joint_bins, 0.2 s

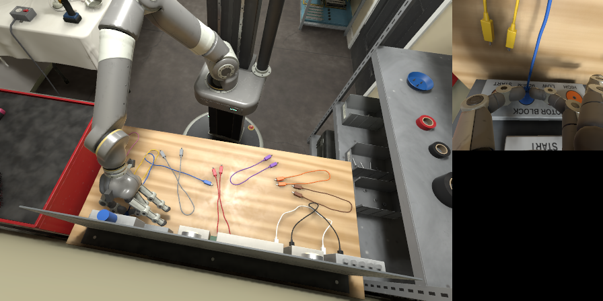R joints 55 35 51 103 -35 34 -104, 702 -111 911, 46 12 -88, -19 98 3, 6, tips 0 -17 157, 30 119 162, 0 13 159, -30 126 156. Torso joints 644. Base. Camera 760 216 1666, -45 -11 -89, -30 95 3

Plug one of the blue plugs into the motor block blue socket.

125 131 126 124 127 130 128 0 128 128 128 128 128 128 128 128 128 128 128 128 128 128 128 128
